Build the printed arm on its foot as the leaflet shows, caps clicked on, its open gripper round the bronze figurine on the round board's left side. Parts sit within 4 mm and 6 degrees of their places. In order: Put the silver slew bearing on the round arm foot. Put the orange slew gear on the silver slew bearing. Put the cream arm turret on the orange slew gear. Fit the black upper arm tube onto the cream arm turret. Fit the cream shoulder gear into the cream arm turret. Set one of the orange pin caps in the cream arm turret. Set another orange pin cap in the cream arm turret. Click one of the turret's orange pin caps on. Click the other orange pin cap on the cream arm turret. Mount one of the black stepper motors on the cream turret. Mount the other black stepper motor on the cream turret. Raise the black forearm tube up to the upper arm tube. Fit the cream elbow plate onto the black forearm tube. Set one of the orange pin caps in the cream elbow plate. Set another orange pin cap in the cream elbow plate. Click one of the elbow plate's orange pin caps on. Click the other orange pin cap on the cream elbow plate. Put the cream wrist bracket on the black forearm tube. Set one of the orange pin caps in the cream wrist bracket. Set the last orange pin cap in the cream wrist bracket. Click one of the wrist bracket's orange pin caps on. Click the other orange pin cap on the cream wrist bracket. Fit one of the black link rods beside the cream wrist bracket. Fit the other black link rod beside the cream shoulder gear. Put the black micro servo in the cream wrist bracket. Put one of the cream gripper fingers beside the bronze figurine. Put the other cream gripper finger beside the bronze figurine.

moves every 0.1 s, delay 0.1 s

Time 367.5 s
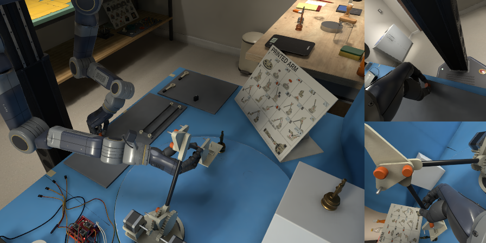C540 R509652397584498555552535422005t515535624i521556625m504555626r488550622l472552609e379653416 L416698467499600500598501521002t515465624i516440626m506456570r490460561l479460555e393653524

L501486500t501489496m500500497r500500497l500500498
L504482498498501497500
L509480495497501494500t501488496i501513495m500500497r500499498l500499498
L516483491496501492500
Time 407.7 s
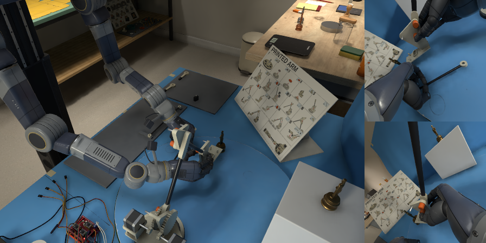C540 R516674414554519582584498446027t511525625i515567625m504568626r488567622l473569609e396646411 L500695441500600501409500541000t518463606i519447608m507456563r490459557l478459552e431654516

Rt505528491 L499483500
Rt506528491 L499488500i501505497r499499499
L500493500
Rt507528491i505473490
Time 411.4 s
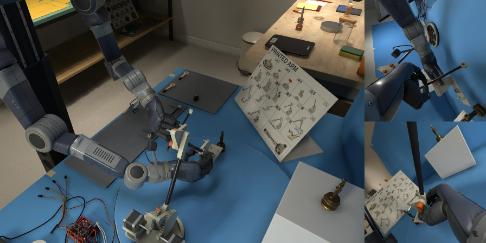C540 R516674414554519582584499445026t516525625i523566625m504566625r488567622l473569609e396646411 L497658422589542483524488596000t518463606i520447608m507455563r490457556l478458551e430654523

L499492495507514489500
Rm500502500 L499492496507514489500
Rt497530490m500503501 L498492496507514489500
L498491496507513489500
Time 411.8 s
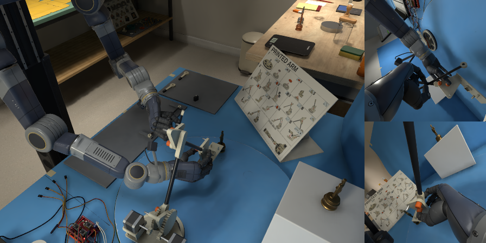C540 R516674414554519582584499445026t519524625i530565625m504565624r488567622l473569609e396646411 L497654419590529467541473587000t518463606i520447608m507455563r490457556l478458551e436652526

Rt496530491i490476490 L499491496506513489500
Rt495530491 L499492495506514489500
Rt495529490 L499492495507514489500
L500492496507513490500
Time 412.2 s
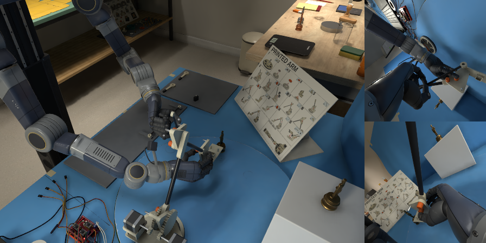C540 R516674414554519582584499445027t514525625i521566625m504567625r488567622l473569609e396646411 L497650416585518451552457574000t518463606i520447608m507455563r490457556l478458551e446648530

R498499500t499528491i499475490 L502493495506512491500
L504493493505511491500
L506494493504508493500
L507496493503505496500
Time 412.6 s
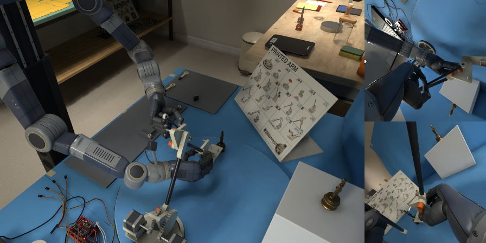C540 R516674414554519582584499445027t514525625i521566625m504567625r488567622l473569609e396646411 L499647413579512439556444561000t518463607i520447608m507455563r490457556l478458551e458641532

Rt500527491 L506497495501503498500
L504498497
Rm500499500 L501499498
hold
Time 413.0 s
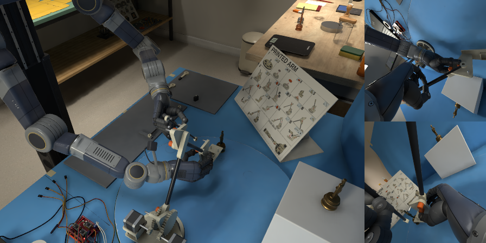C540 R516674414554519582584499445027t514525625i522566625m504567625r488567622l473569609e395646411 L501647411577511437556443559000t518463607i520447608m507455563r490457556l478458551e462638531

Rt501527492
hold
L500500500501500500500
L503500499502499500500
L507499497503498501500
L508500496504498501500
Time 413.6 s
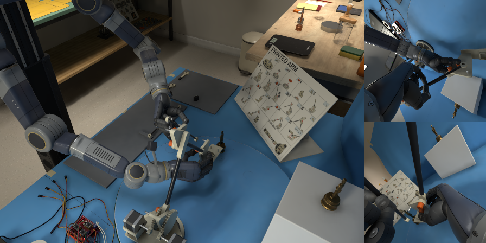C540 R516674414554519582584499445027t514525625i522566625m504567625r488567622l473569609e395646411 L502647411578512438556442559000t518463607i520447608m507455563r490457556l478458551e464637529

Rm500499500 L508500496504498501500
L505499497
Rt501527492 L500499499501500500500
hold
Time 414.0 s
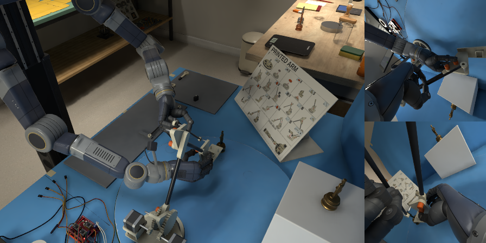C540 R516674414554519582584499445027t514525625i522566625m504567626r488567622l473569609e395646411 L505647409579516441556440557000t518463607i520447608m507455563r490457556l478458551e466635527

Rm501498499
hold
Rt502527491
hold
Ri498476490 L500499500
L501498500
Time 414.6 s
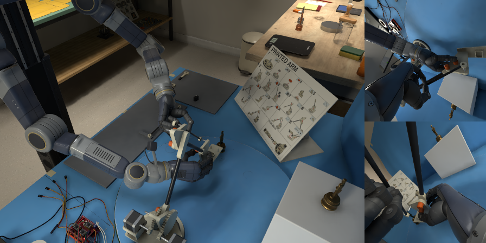C540 R516674414554519582584499445027t514525625i521566625m504567625r488567622l473569609e395646411 L505647409579516441556439557000t518463607i520447608m507455563r490457556l478458551e467635527

L501498500500500501500
L501499499
Rm500498500 L502499498
L502499498
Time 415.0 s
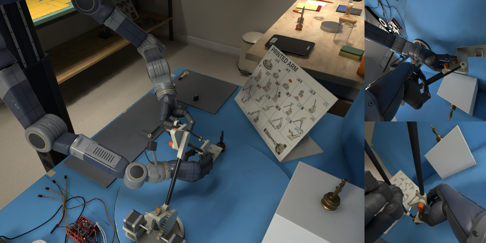C540 R516674414554519582584499445027t513525625i519566625m504567625r488567622l473569609e396646411 L507647409579517441556440557000t518463607i520447608m507455563r490457556l478458551e468634526

Ri501476491 L503499498
Rt503527492m500497499 L504499497
hold
hold
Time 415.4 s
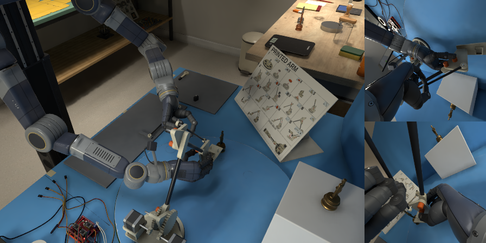C540 R516674414554519582584499445027t514525625i520566625m504567626r488567622l473569609e396646411 L508647408579517441556440557000t518463607i520447608m507455563r490457556l478458551e469632525

Rt503527492m500497499
hold
Rt504527492
L500500500
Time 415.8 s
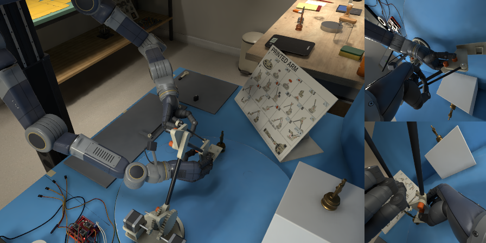C540 R516674414554519582584499445027t514525625i520566625m504567625r488567622l473569609e395646411 L508647408579517441556440557000t518463607i520447608m507455563r490457556l478458551e469633525

Rm500496499 L502500499501501501500
L503499498
L504499497500501502500
L503499497500501502500
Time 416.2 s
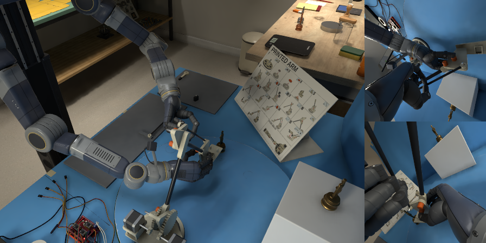C540 R516674414554519582584499445027t514525625i520566625m504567625r488567622l473569609e396646411 L510647406577520440558441556000t518463607i520447608m507455563r490457556l478458551e471630524

L502499498
Rm501497499
hold
hold
L500500500500499500500
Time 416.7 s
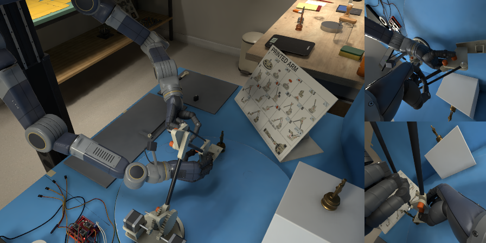C540 R516674414554519582584499445027t514525625i520566625m504567625r488567622l473569609e396646411 L510647406577520439559441555000t518463606i520447608m507455563r490457556l478458551e471630524

Rt504527491 L501500500499497499500
Ri501476491m500496498 L501500499499497498500
L500499499499497498500
Ri500476491
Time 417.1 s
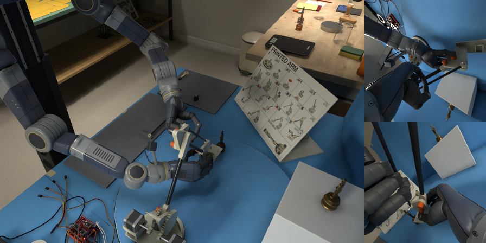C540 R516674414554519582584499445026t517525625i523567626m504566625r488567622l473569609e396646411 L511647406580518442555441559000t518463606i520447608m507455563r490457556l478458551e470631523

hold
Rt500526492m500499500
hold
Rm500500501 Lt501498499i500504497
Rt499526492 Lt500499500i500502499
Ri496475490m500501501 Lt500501500i500499500
Lt500502500i500498500
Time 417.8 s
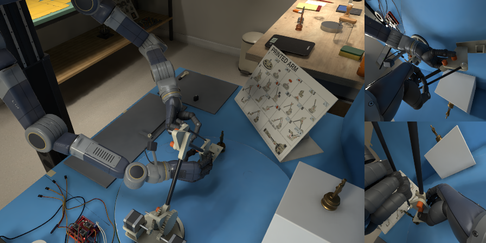C540 R516674414554519582584499445025t516525625i523567626m504565625r488567622l473569609e396646411 L511647406580517443555441559000t517463606i519447608m507455563r490457556l478458551e470632523

Rt499526492m500502500 Lt500504500i500496500
Lt500505501i500495500
Rt500526492 Lt500507502i499491500m500501505r500502504l501502502
Lt500502500i499493500m500502507r500501504l501502505
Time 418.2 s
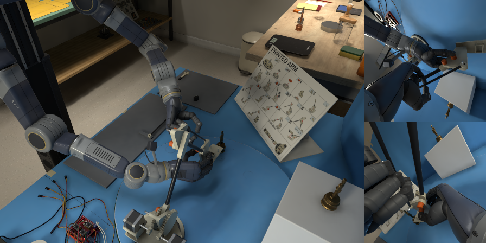C540 R516674414554519582584499445026t514525625i521567626m504566625r488567622l473569609e395646411 L511647406580517443555441559005t517468607i519441608m507456564r490458556l478459551e470632523

Rm501501501 Li499496500m500501509r500502507l500501504
Ll500501503
Lm500499504r500500504l500500502
Ri500475490m501499500 Lr500500502
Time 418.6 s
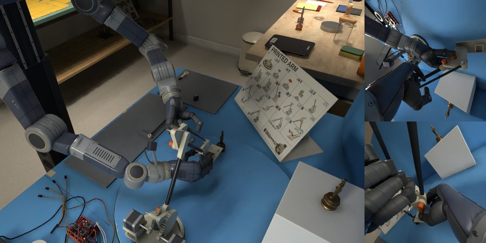C540 R516674414554519582584499445027t514525625i520567625m504568626r488567622l473569609e395646411 L511647406580517443555441559007t517469606i518437608m507457572r490460563l478461556e470632523

Rt502525492m500498499 Lr500500502l501500502
L497499502m500500501r500500502
Rm500498499 L494499505r500500502l500500502
L488498510499500500500l500500502
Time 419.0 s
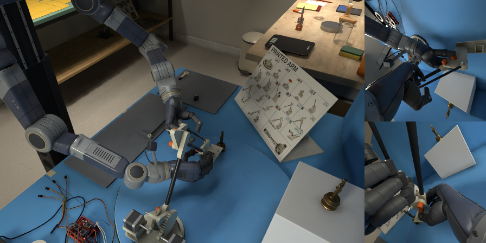C540 R516674414554519582584499445027t515525625i523567625m504568625r488567622l473569609e395646411 L510647407580517443555441559007t517469606i518437608m507456574r490459565l479461558e469632524

Rm500498500 L483496514
L481495513
L484496510
Rm500498499 L491498506
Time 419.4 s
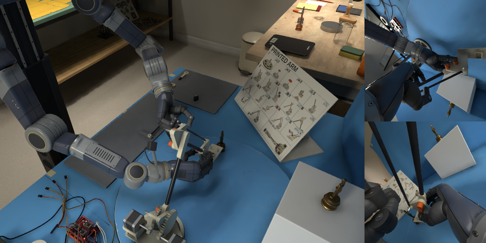C540 R516674414554519582584499445027t515525625i523567625m504567626r488567622l473569609e395646411 L503645412580517442555441559007t517469606i518437608m507456574r490459566l478461560e464636528

Rt500525493 L496499502
hold
Ri497475489
Rt501522493i497479490m499502499r500504500l500504500 L499499501
Rt501512496i497488494m499512500r500511500l500512500 L499499504499498501500
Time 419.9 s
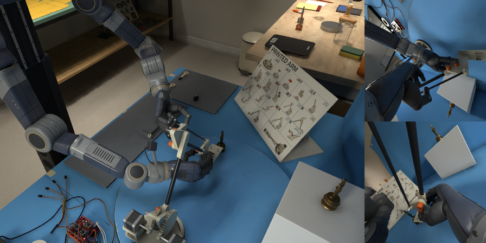C540 R516674414554519582584499445027t514524625i520566625m504567625r488567622l473569609e396646411 L503645412580517443555441559007t517469606i518437608m507456574r490459566l478461560e464637529

Rt503510496i500490494m499513499r500511500 L498499507498496502500
R497499497t503508497i500492496m500510500 L497498513497494504500
R494498492t503506498i500494497m501503500 L496498518496492507500
R489496485t503505499i501496499 L495498523495489509500
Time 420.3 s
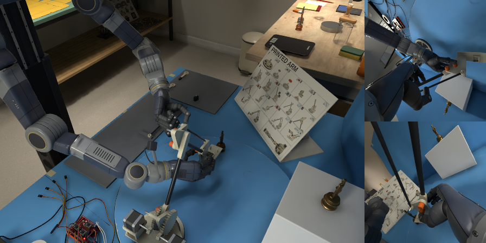C540 R515673413554520582584498446035t515523624i518567623m504580625r488578622l473581609e395646411 L502645418584520449553448567007t517469606i518437608m507456574r490459566l478461560e458641531

R484494478t501503499i501498499 L494498526494487510500
R484493478t501499500i501501500m500499500 L494498527494486510500
R488495483t499490501i502511503 L495497528494486510500
R493497491t499489501i502513503 L496497528494487510500
